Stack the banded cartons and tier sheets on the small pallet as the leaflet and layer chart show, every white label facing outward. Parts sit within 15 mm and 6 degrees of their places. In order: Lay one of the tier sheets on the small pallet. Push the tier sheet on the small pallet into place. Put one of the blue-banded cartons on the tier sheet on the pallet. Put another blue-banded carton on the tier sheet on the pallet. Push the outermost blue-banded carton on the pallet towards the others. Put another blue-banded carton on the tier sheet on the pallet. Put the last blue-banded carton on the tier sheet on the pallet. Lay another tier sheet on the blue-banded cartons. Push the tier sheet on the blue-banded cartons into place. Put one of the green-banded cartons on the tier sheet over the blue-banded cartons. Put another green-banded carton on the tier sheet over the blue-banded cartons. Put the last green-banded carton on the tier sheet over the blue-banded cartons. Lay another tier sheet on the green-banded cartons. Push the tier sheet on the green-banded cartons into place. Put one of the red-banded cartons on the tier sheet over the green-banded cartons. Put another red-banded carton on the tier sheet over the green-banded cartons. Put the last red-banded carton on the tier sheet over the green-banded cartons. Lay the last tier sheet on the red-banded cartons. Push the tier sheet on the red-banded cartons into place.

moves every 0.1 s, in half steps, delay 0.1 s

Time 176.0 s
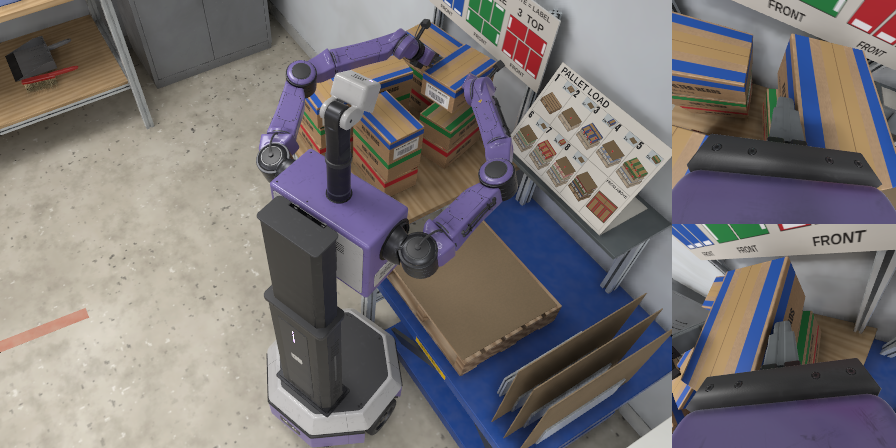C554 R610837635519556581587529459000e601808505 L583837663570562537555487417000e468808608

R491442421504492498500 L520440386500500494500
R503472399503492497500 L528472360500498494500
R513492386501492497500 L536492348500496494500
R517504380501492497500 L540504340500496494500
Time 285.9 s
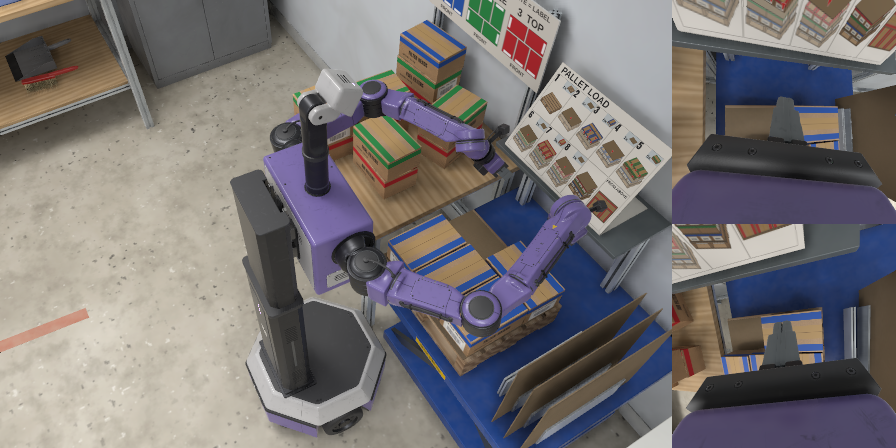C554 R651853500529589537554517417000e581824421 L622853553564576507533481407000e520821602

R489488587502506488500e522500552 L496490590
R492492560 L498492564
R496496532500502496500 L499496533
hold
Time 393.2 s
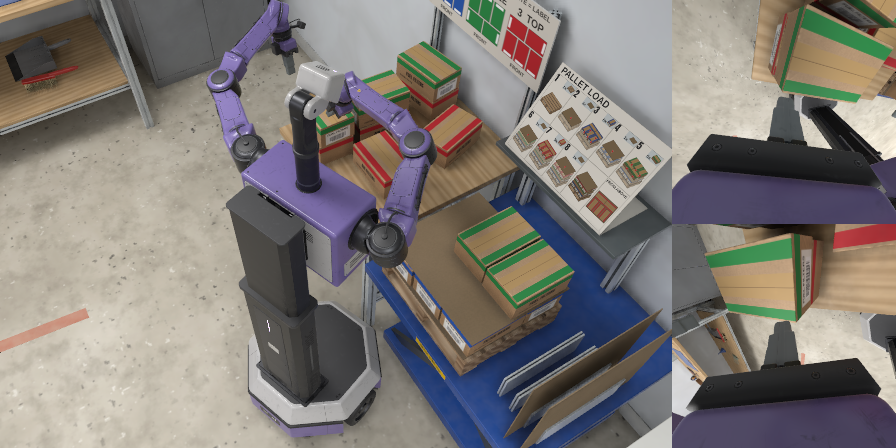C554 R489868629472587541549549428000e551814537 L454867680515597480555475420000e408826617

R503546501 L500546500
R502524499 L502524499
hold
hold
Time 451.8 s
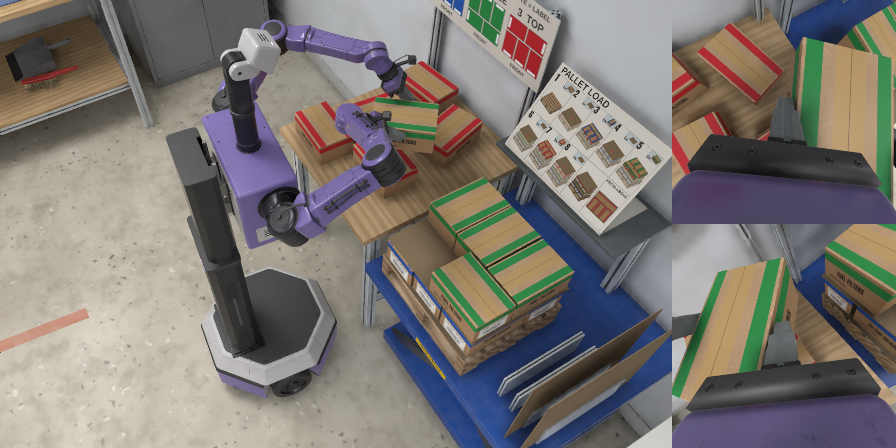C554 R548861595579558521510522403000e524797507 L560860631559579482477495403000e446815663

B494500482
B494500482
B494500482
B495500483
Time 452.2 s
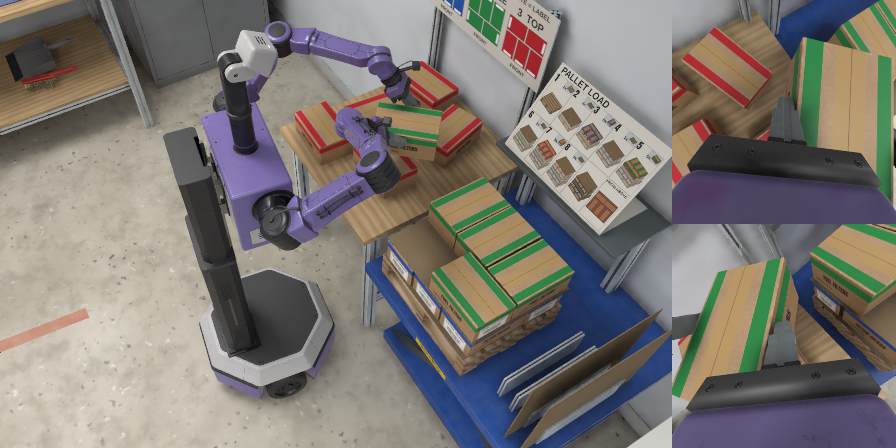C554 R548861588580558517505522403000e522797503 L561860625558579480473495404000e450815662

B495500484
B495500485
B495500486
R499490509 B496500489
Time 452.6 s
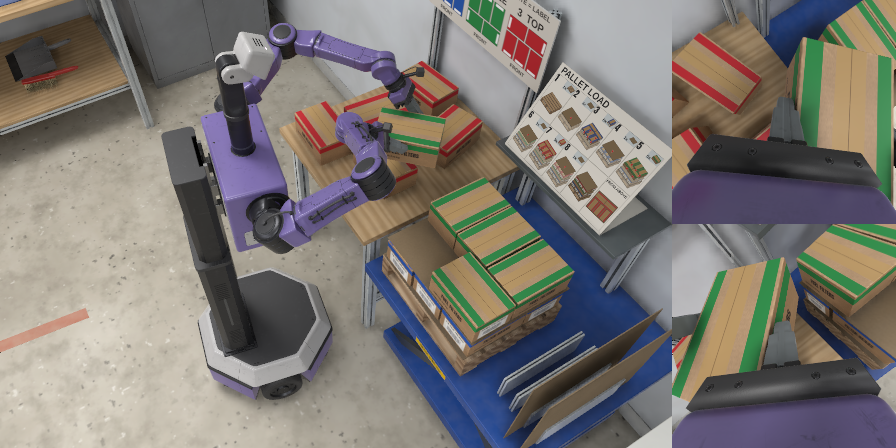C554 R549861581580558513500522402000e517797496 L564860616557579477468495405000e454815659

B497500492
B498500494
hold
B500500498
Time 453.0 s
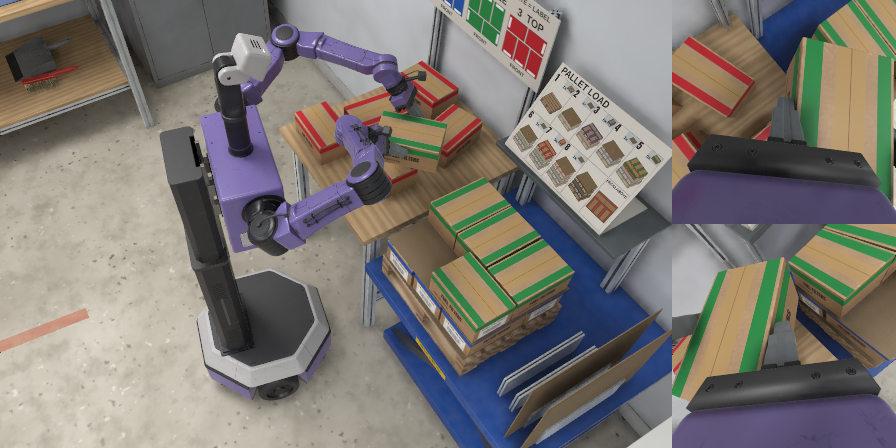C554 R548861578581558511498522402000e515797494 L564860613556579475466495406000e456815658

B499500497
B498500493
B496500490
B496500487
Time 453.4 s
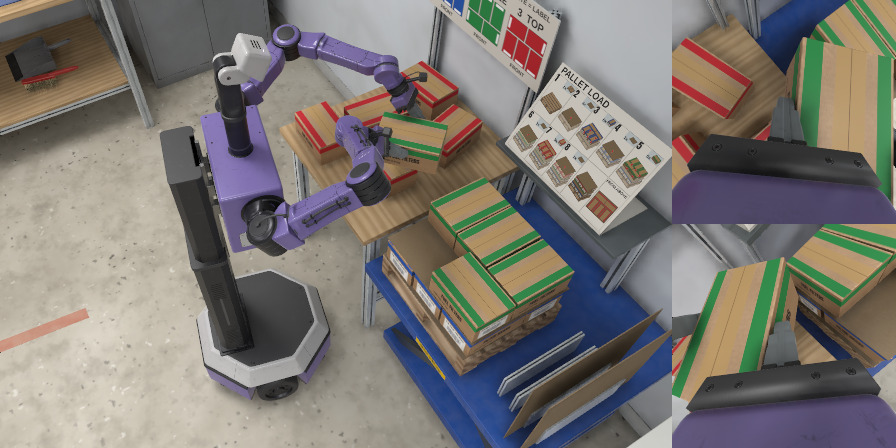C554 R549861576581558510497522402000e514797492 L565860611556579475465495407000e457815657

B495500485
B495500483
B494500482
B494500483
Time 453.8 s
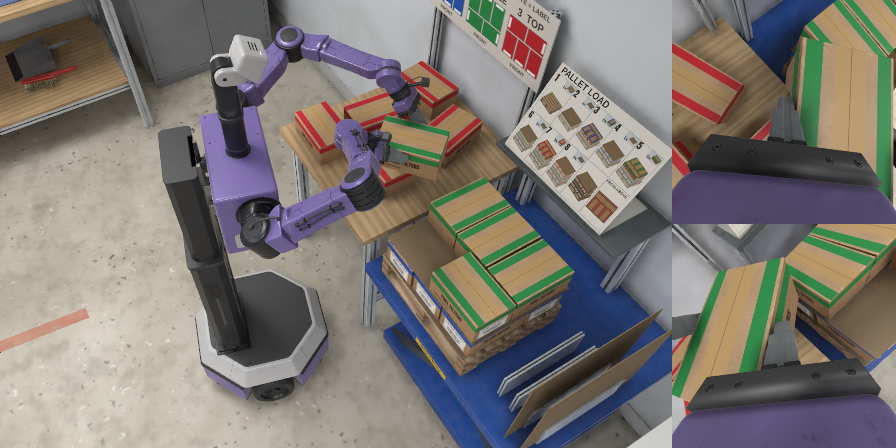C554 R548861570581558507493522403000e510797487 L566860604555579472461495408000e460815655

B495500484
B496500486
B496500488
B497500492
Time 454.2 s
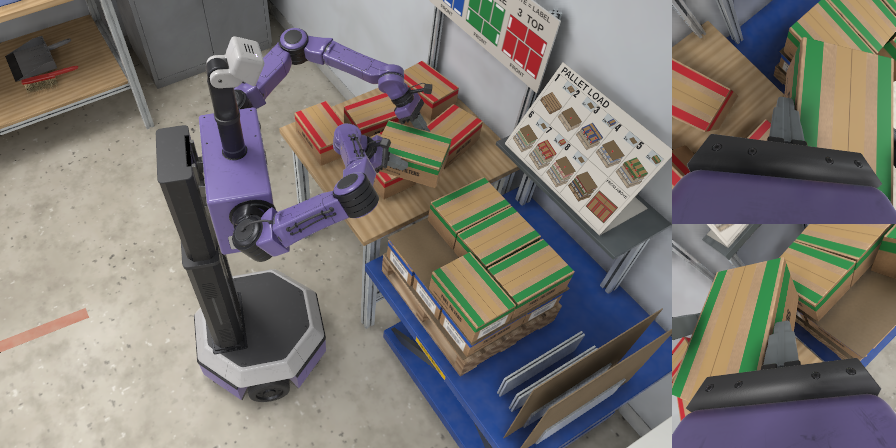C554 R548861563581558503488522403000e506797483 L567860597554579470457495410000e464815652

B498500496
hold
hold
hold
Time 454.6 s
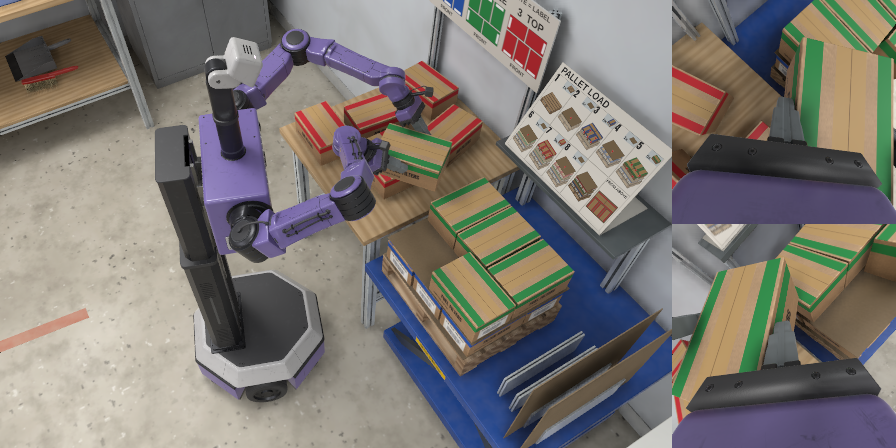C554 R547861562581558502487522403000e505797482 L567860595553579469456495411000e464815652

R500490500503500497500 L497496477498504501500
R498490490503504497500 L498496464498508501500
R496490469501510497500 L501496439498514501500
R496490448501518497500 L505496413500518500500
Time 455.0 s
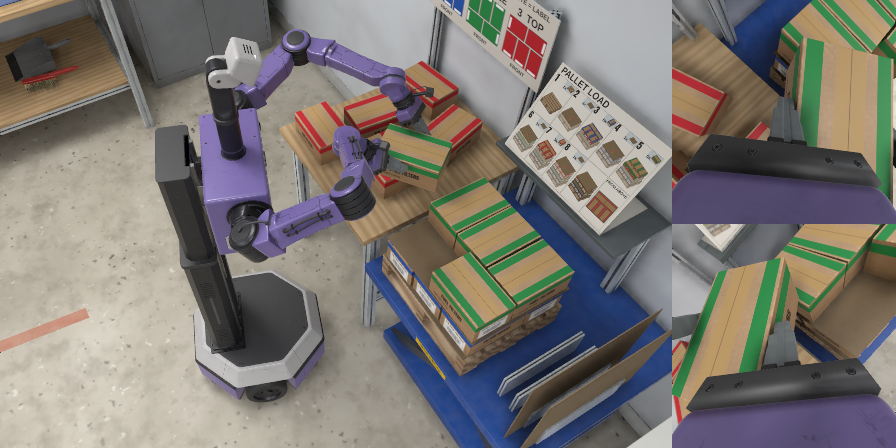C554 R547861560581558500485522404000e505796482 L568860593553579468454495412000e466815651

R493490425499526498500 L510496388500526500500
R491490411499532498500 L512496367500530500500
R490492404497534499500 L512496356498534501500
R492492402497536499500 L510496353498534501500
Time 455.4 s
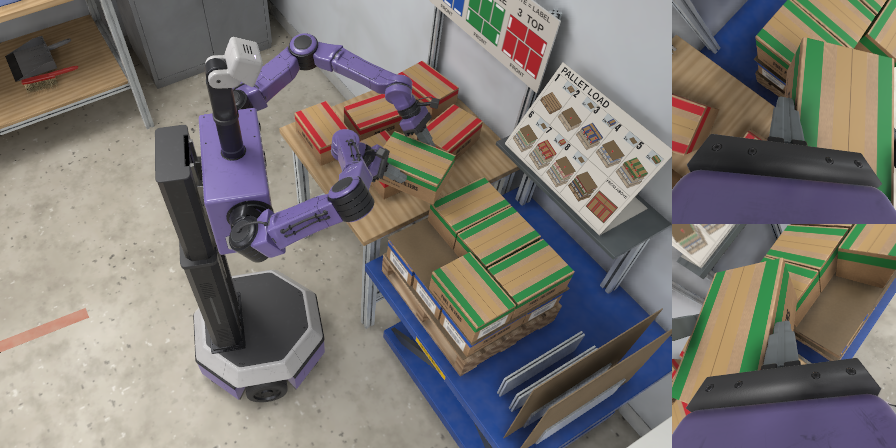C554 R545860547580559486469520407000e503793477 L570860577548579461442495419000e474815642

R492492402499536498500 L509496351498534501500
R492492402500536500500 L509496349497534499500
R494490403500536500500 L507496350497534499500
R495490405500536500500 L505496351497534499500
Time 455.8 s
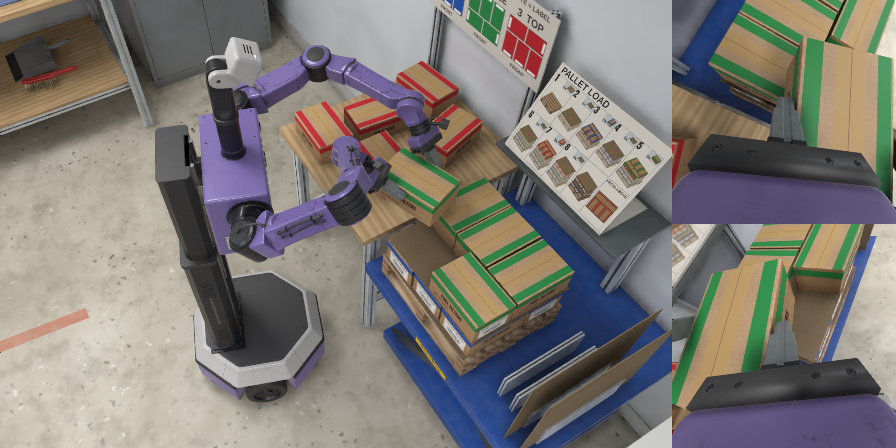C554 R543860530574559468449517415000e502790471 L573860554539579453428495431000e484817627

R496492406498536501500 L504496353498534501500
R496494413498534501500 L502498358498532501500
R498498423500528500500 L500502374498528501500
R500502437499522498500 L497506395497524499500
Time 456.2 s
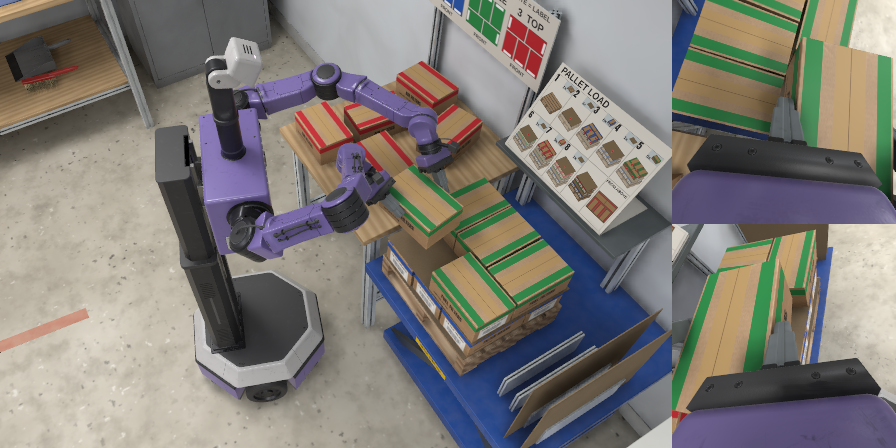C554 R542861514564560452432514428000e500789465 L576860532530579447417495445000e490820607

R503504460501514497500 L494508424497518499500
R504504479501510497500 L492508449
R504500494
R505496502
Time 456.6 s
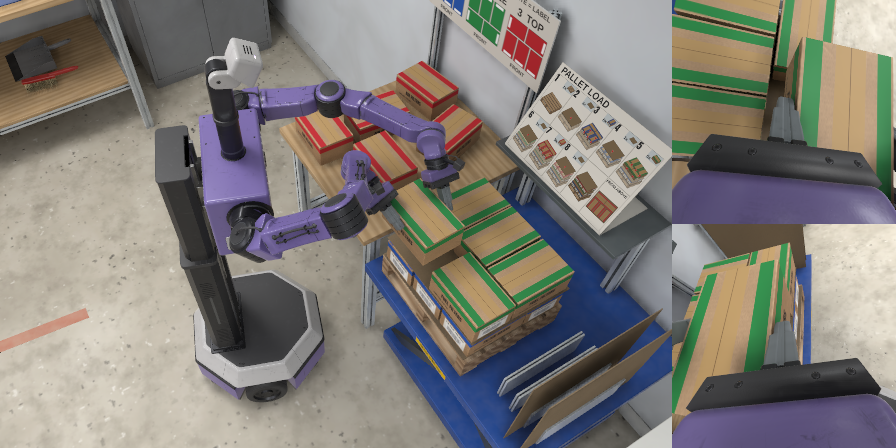C554 R541862506558560445425513435000e500789463 L576862522525579444412495453000e491822597

hold
L488496488498502501500
hold
L489496489
hold
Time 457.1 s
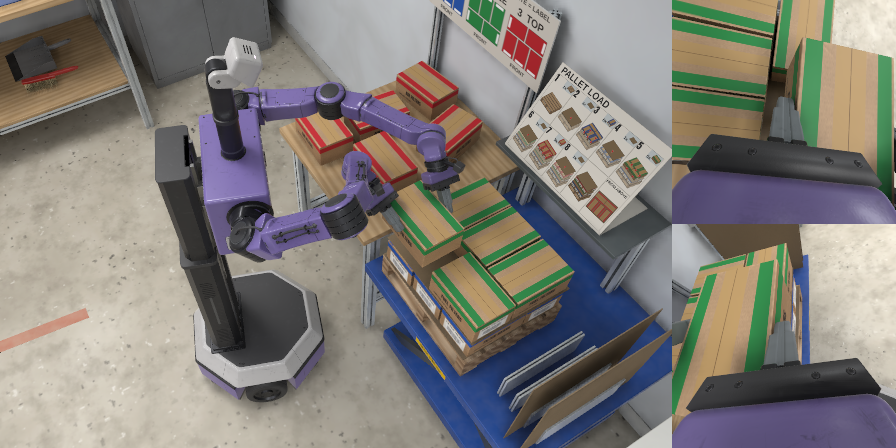C554 R541863505557560444424513436000e500790463 L576863521525579444412495453000e491822597

R508498508 L489502489
R506510508 L488512492498504501500
R506532510502498495500 L488536492
R506560510 L488562492
R506582510500500496500 L490586491
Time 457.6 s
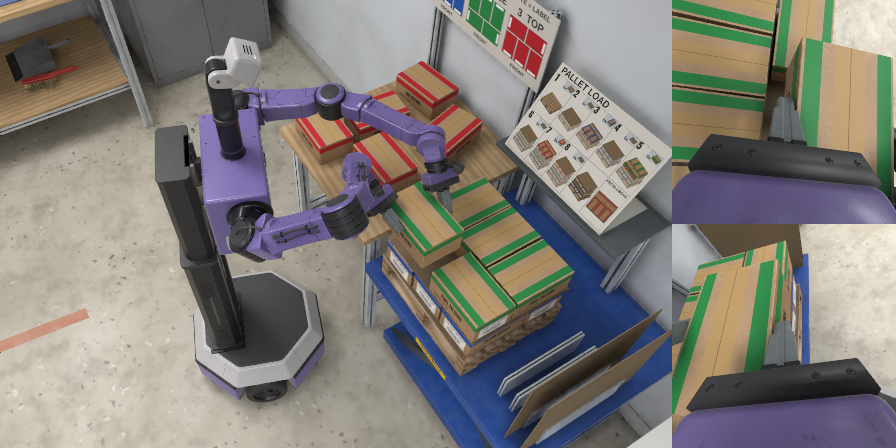C554 R541866506557560444424514436000e502792464 L576866521525579444411495454000e492825598

R508594508 L489598489
R509588505 L490594487
R509576501 L491580484
R510558498 L492564482501502502500
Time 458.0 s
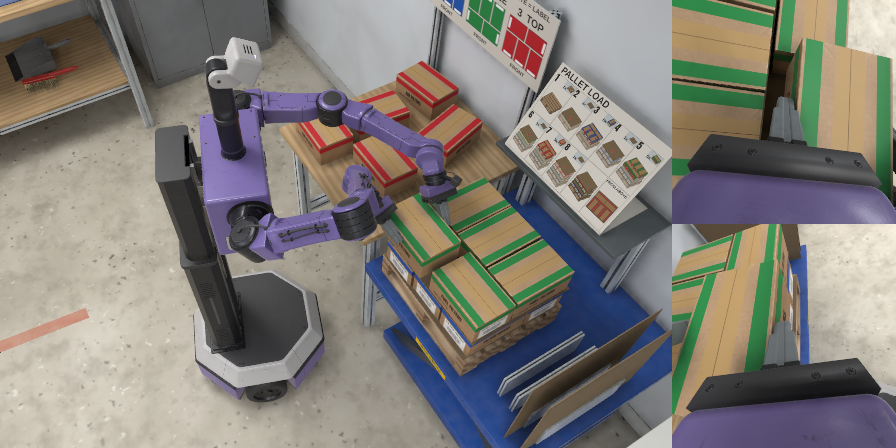C554 R541882506557560443423513437000e508802469 L577882521525578443411495454000e492833597

R512544497 L493550479
R512532497 L494538481
R511526500 L493532483
R510518502 L490524487
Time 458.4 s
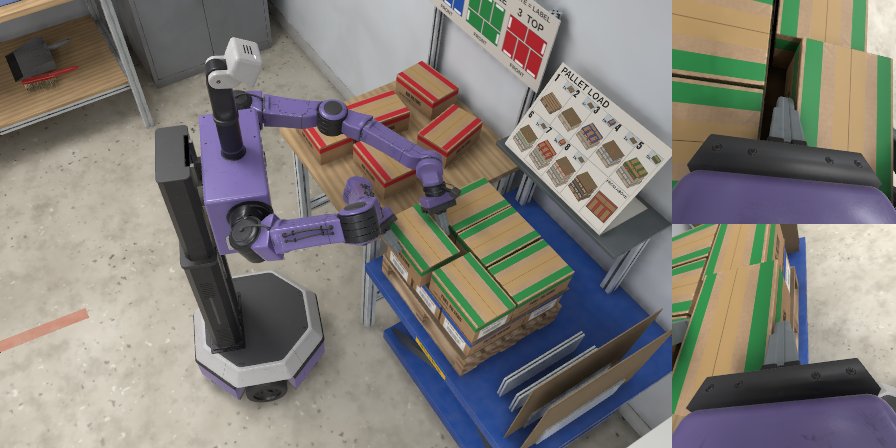C554 R541891505557560444423513437000e509807469 L577890520525579443411495455000e491837592

R509512505 L489518489
R505504502 L494508492
R499500498 L502504495
R494500496 L506500498
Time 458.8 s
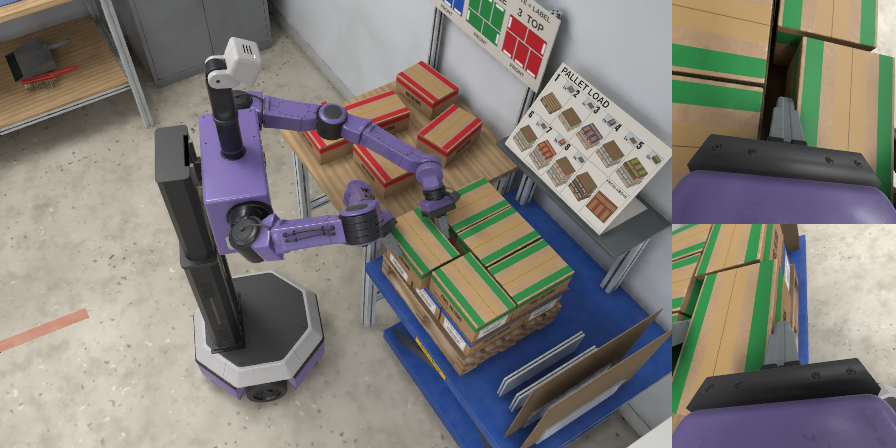C554 R542893505557559444424514437000e510808470 L578893520525579443411495455000e491839590

L506490498
L506468498
R500500500 L504442498
R506498504 L503430501
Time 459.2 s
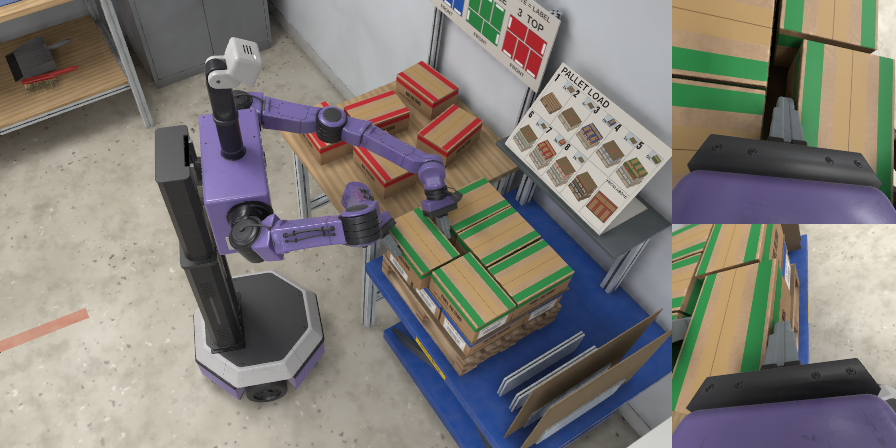C554 R541893504558559445424515436000e510808469 L579891519524579443411494455000e491837588

R517500510 L501436502
R528500514 L501448502
R537500521 L501462502
R535500522e502502516 L502472504
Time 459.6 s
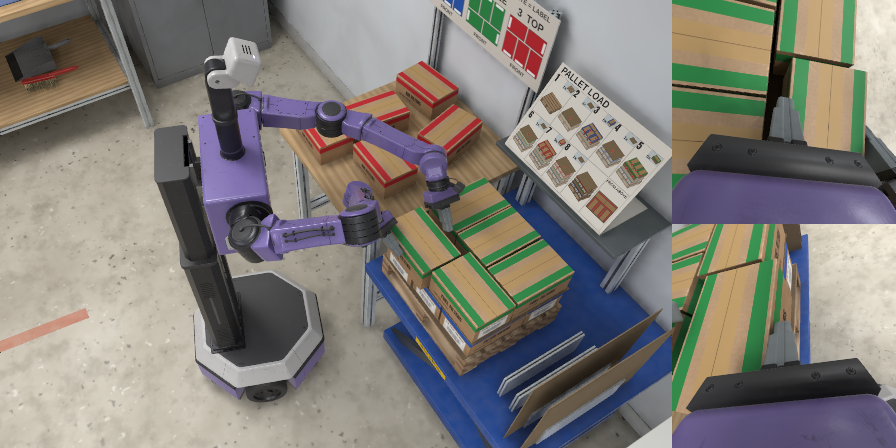C554 R544893505558559444424515436000e510809470 L579880519524579443411495455000e492832590

R529500518e501500513 L502480504
R518500512 L501486502
hold
hold
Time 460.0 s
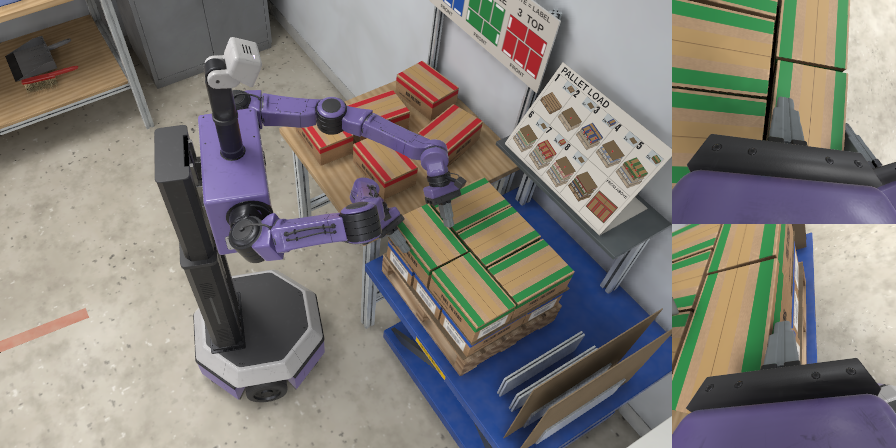C554 R548893508558559444424515437000e510809473 L579877520524579443411495455000e492831590

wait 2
R500500500
R497498499
R495490498
R494478496
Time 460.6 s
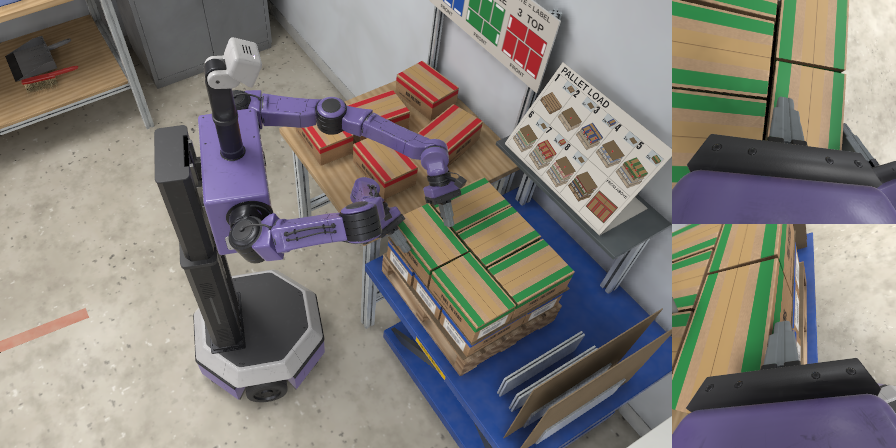C554 R548893508558559444424515436000e510808472 L579877520524579443411494455000e492831590

R491458493
R491438489 L496498502
R493426477503500501500 L491496515500496500500
R495424461504500505510 L481490532501492502500
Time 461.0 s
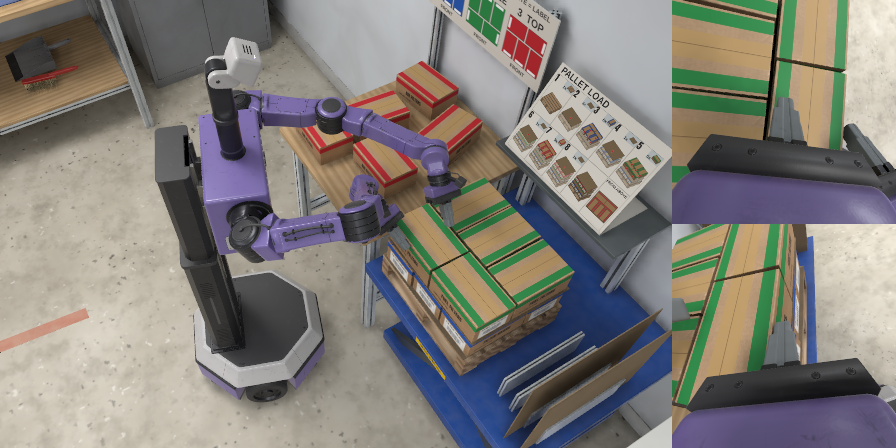C554 R547886507559559445425515436000e508803468 L579877520524579443411494455000e492830592

R497436436507500506507 L464484558503484503500
R500450411508498508508 L450476582504478505500
R500466390508498510500 L438472602505472507500
R501476378509498511510 L431470611504470509500e456442640
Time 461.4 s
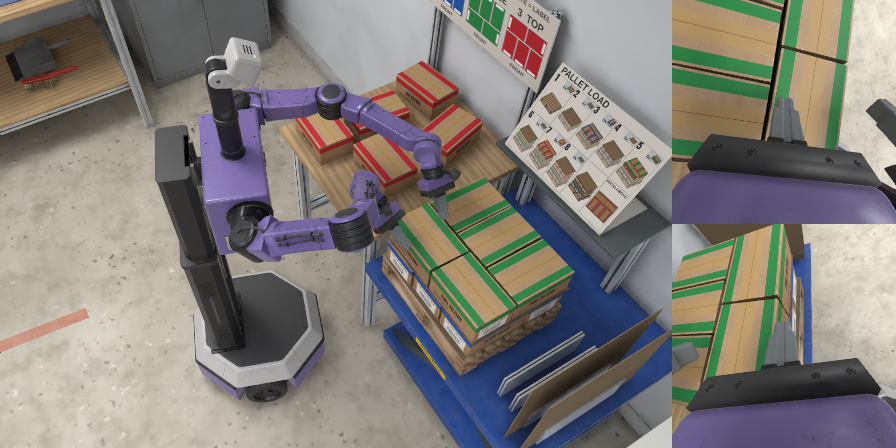C554 R546875496557563448425515436000e501797450 L573874530528580447416494446000e490825612

R502480374510498513500 L427470617504468509500e447442628
R502482374510498513500 L426468620504468509500
R502482374510498513500 L426468620505468511500
R502482374509498511505 L427468621505468511500
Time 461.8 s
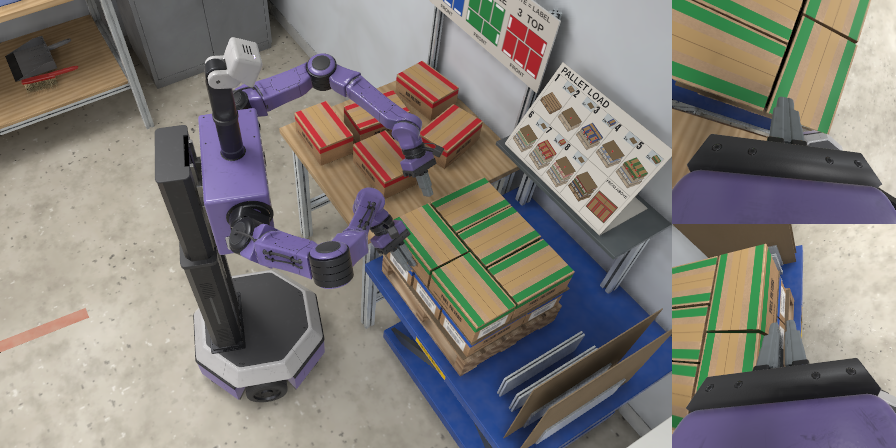C554 R547872475553570453425513436010e486801427 L562869549534582454427492432000e480816633

R501482372509498511500 L429468621505466511500
R503482371508496514503 L429468621505466511500
R503484373508496514500e399636419 L429468621503466512500
R504484375508496514503 L427468621503468512500
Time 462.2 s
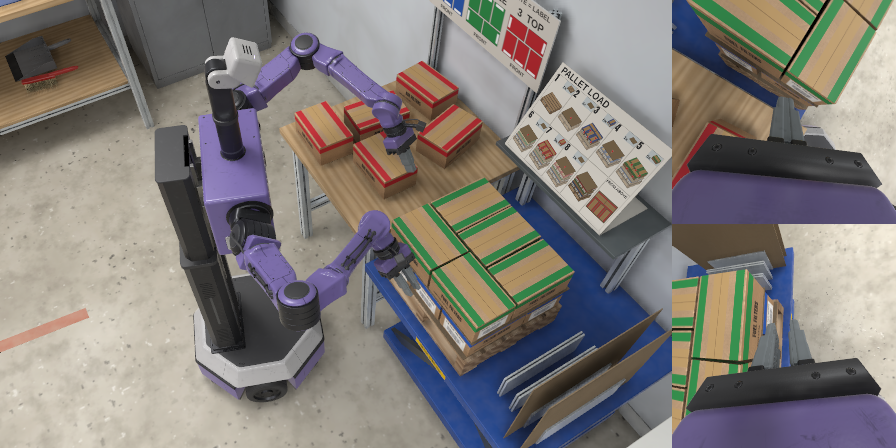C554 R547869454549577458425512435018e468816409 L550864569538585463442490419000e466811648

R503486371508498514500e424648464 L429468621503468512500
R502484369506498515503e434616482 L429468621503466512500
R500484366506498515500e448582494 L429468621500466511500
R500482364506498515503 L429468621500466511500
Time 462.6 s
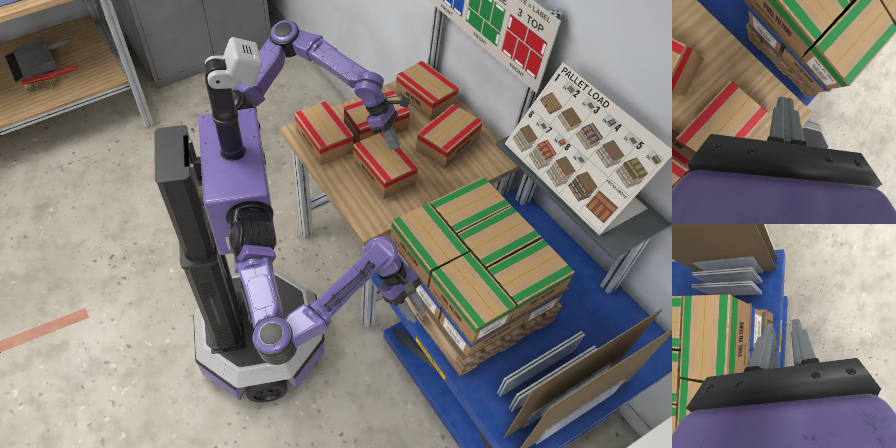C554 R547866433543583464426510433024e456838405 L538858589539587471459488409000e450810659

R500480366506498515500 L429468621500466511500
R500480366506498515503 L429468621501466513500
R503480367506496515500 L429468621499466513500
R503480367506496515503 L429470621498466512500
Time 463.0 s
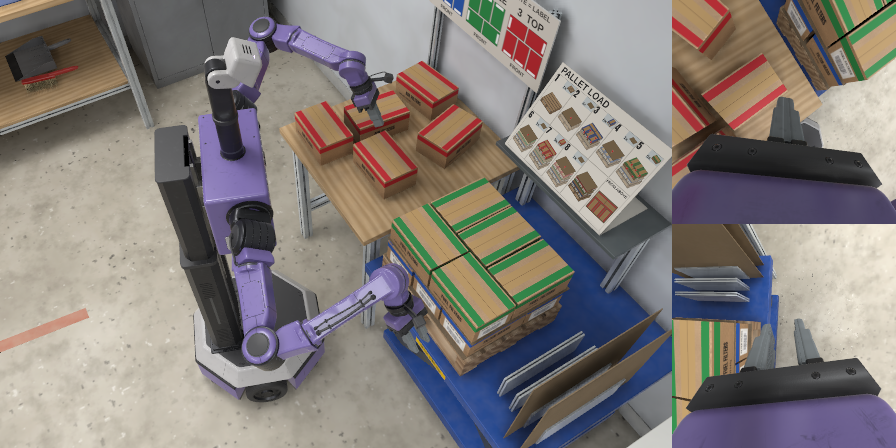C554 R547863411537588469427507432030e452843405 L527853609539589478478486403000e433814666

R504480368504496516500 L430468622498466512500
R503480371504496516500 L431468620498466510500
R502480380504496514500 L434470612498470510500
R503482393505498511503 L443476597498472510500
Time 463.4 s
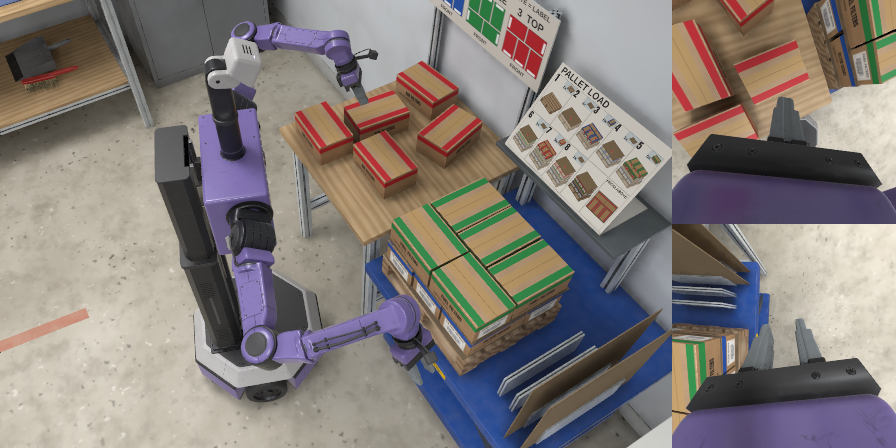C554 R548861390529592474429503430033e454839404 L515847628539591484498483401000e418822669

R503484419504498509500 L457482574499480507500
R503488445 L472488553500486506500
R503492471 L483492531500492504500
hold
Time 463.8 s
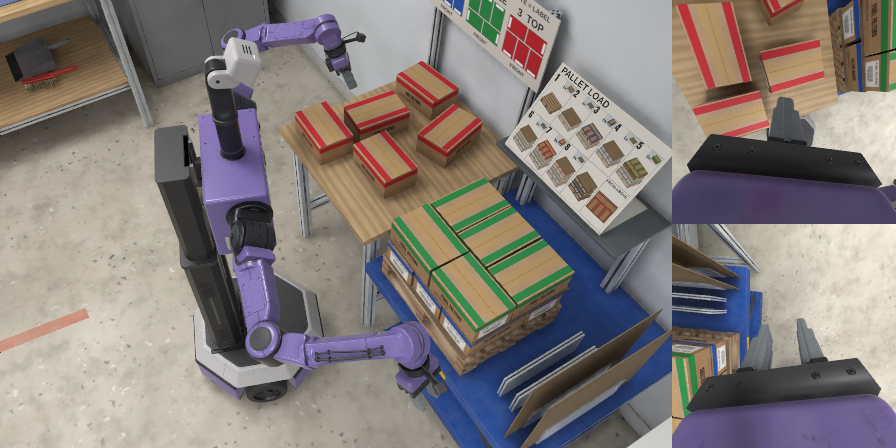C554 R548859377525594477430501429036e456835404 L508845640537592487509482402000e413827669

R500498496498500501500 L496498506
hold
hold
hold
hold
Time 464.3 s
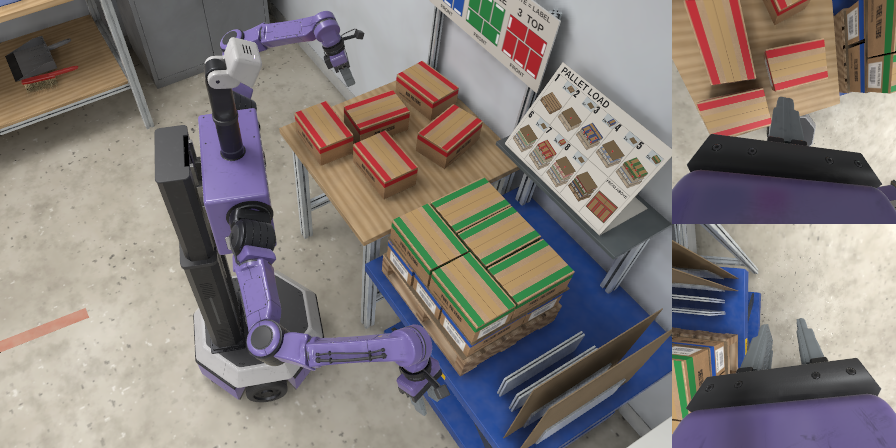C554 R548858376525594476430500429036e457834405 L507844641536592487511482402000e413827669

hold
B501500505
B502500514
B504500526
R503498503 B506500538
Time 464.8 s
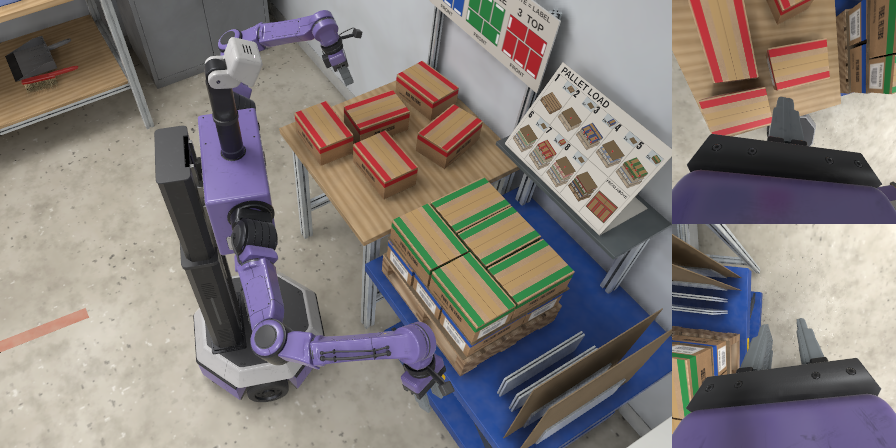C554 R554858380526594477432500427036e462834406 L504844644537592488514482403000e409827669

R504498505 B507500548
L499500503 B509500557
R502500504 L497500503 B510501565
B511501572
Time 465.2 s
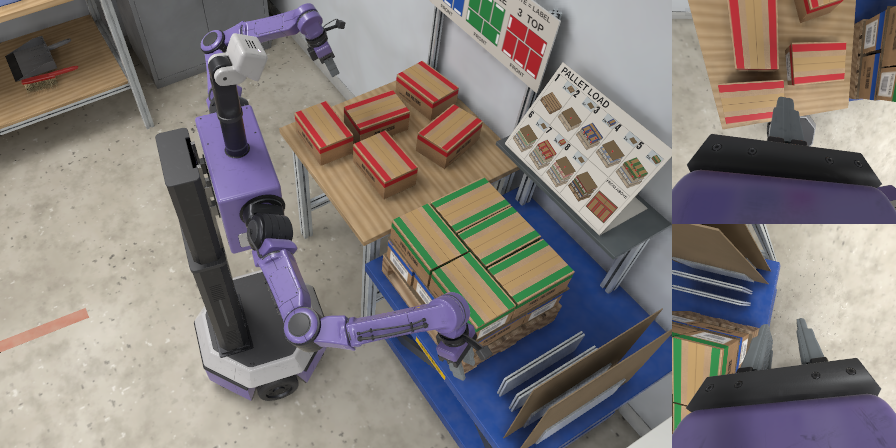C554 R579858405529594481444500417036e484834416 L489844658538592494529482406000e392827668

R502500504 B512501577
B513501581
B513501584
L498500501500498500500 B513501585
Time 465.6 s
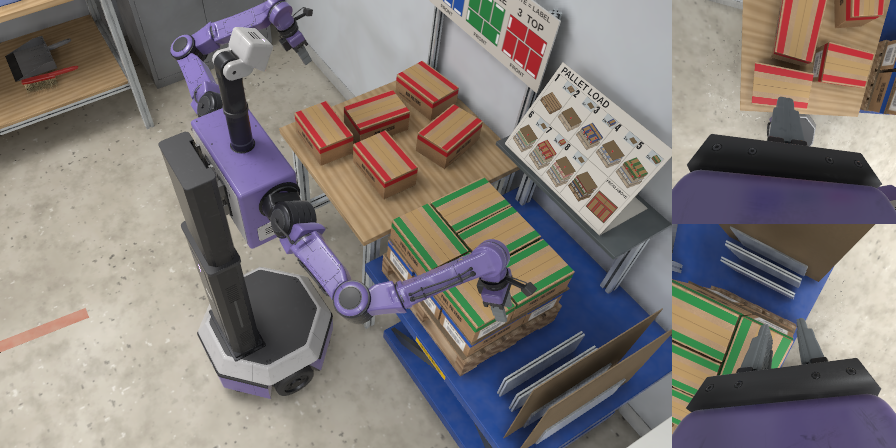C554 R609858448532594488464500407036e514834437 L464844674538592503550482415000e366827661

B513501584
B513501583
B512501580
B512501575
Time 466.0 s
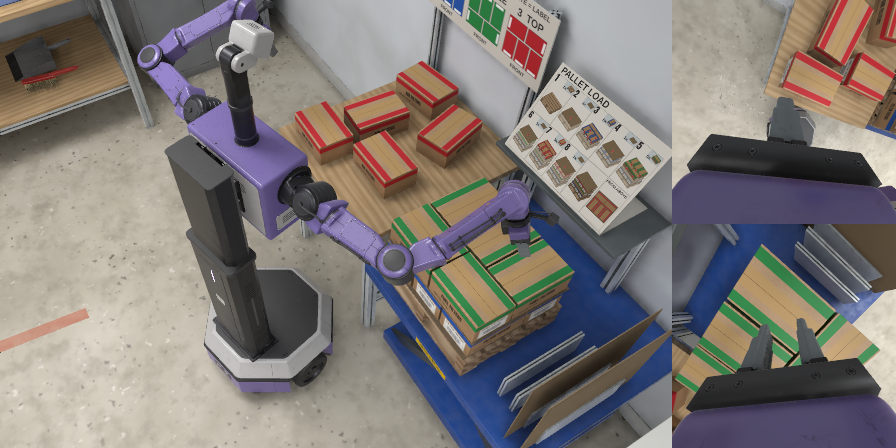C554 R629858498534594496487500401036e538834465 L434844683537592512569482430000e343827648

B511501568
L502500499 B509501560
R499500498 B508501551
B506501541
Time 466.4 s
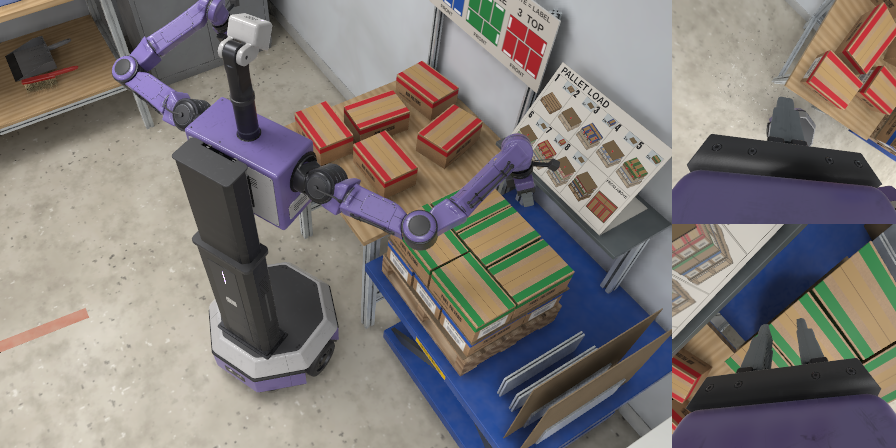C554 R635858537535594502505500400036e552834489 L411844686534592518580482443000e327827635

R500500496 B505500531
L502500499 B503500520
R500500496 L502498499500502500500 B502500510
R500500496 L504500498 B498500506
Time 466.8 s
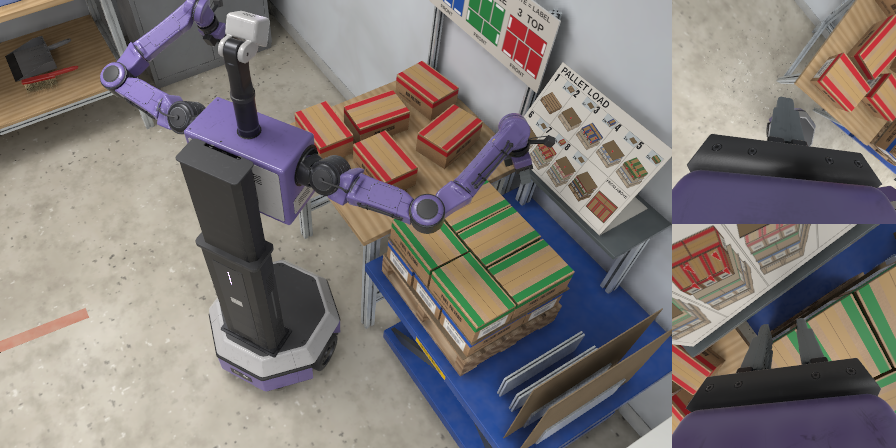C554 R636858552534594504511500401036e556834498 L403844686533592520583482448000e322827629

B493500510
B487500519
L497498497 B481500528
R496496500 L495498498 B475499537
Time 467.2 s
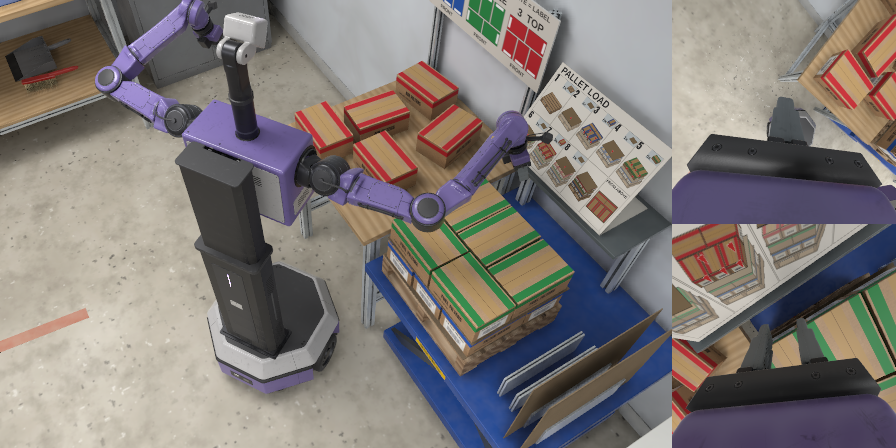C554 R633858557534594506516500401036e556834500 L395845681532592521585482451000e317827621

R498498501 B469499545
B464499553
L497498497 B460498558
R497500499 B456497567
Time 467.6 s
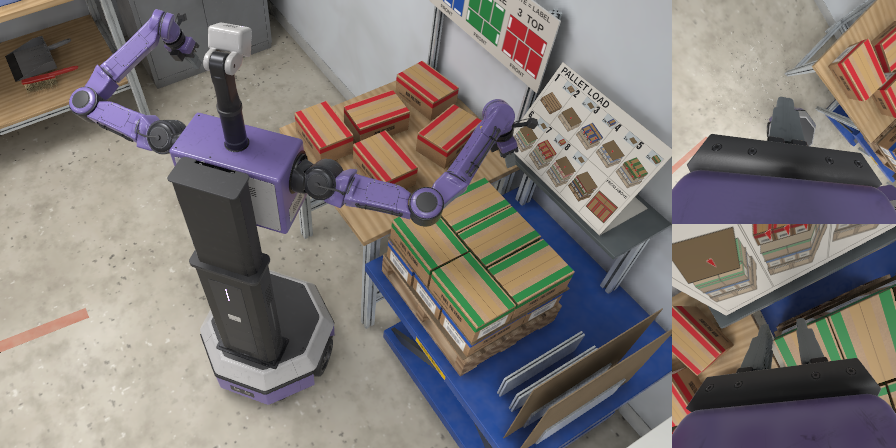C554 R624858573533594510529500404036e555834505 L370844662529592526591482463000e301827592

R498498501 B452497572
R498498501 B448497575
B445496579
B443496584
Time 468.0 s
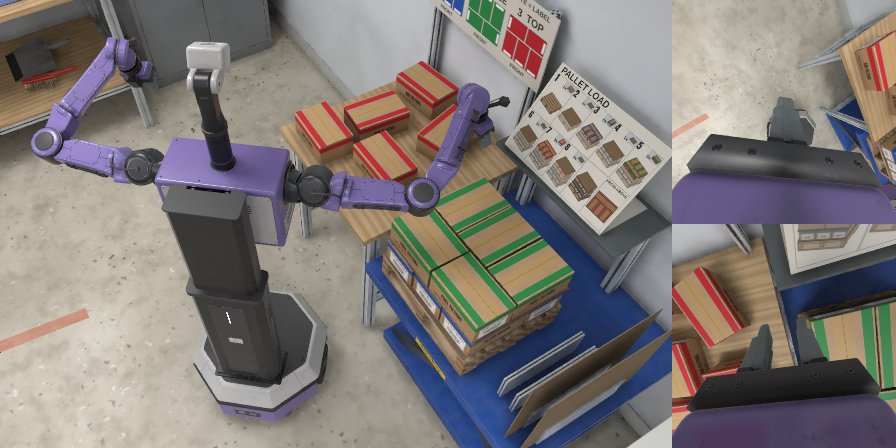C554 R605858594530594517549500413036e552834514 L338844628523592531597482483000e286827545

R500500500 L499498498 B441495587
L499500498 B440495588
B439495590
B439495588
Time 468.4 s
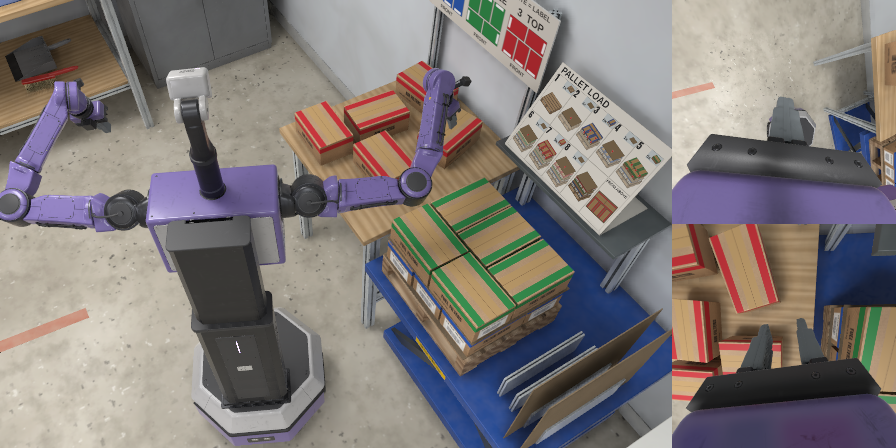C554 R578858614525594524569500427036e547834523 L311844580514592536598482508000e281827487

B439495587
B441495586
B443495583
B445495580
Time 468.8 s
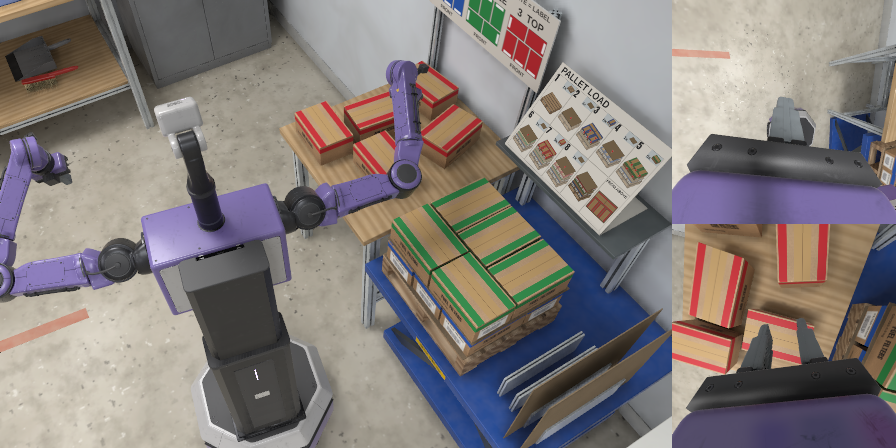C554 R547858626518594529585500447036e539834530 L297844527505592538593482532000e291827430

B447496574
B451496569
B455496564
R501502502 L500500504 B459497559
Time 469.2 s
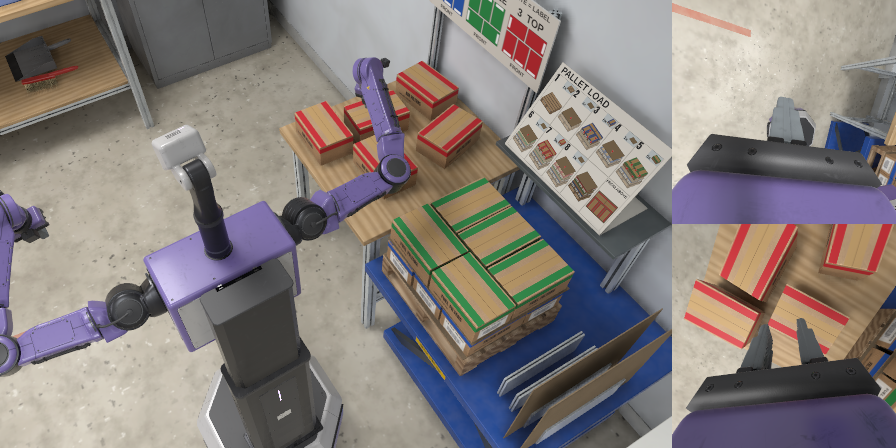C554 R520858630512594533594500465036e532834535 L296844481497592539584482550000e310827385

R501502502 B463497550
L500500504 B468498543
R503502501 B474498537
L502500504 B480498528
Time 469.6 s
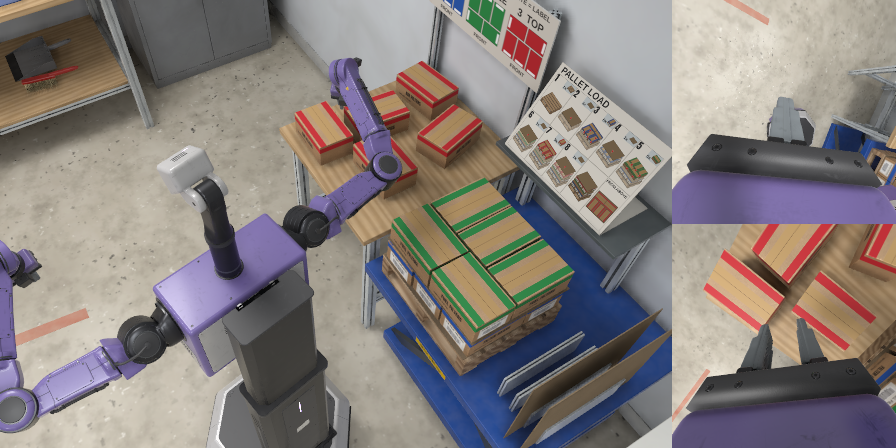C554 R504858629508594534597500477036e528834536 L299844455492592538578482560000e323827363

R501502502 B485499521
B491499512
R504500500 L500500504 B496499504
B494499496
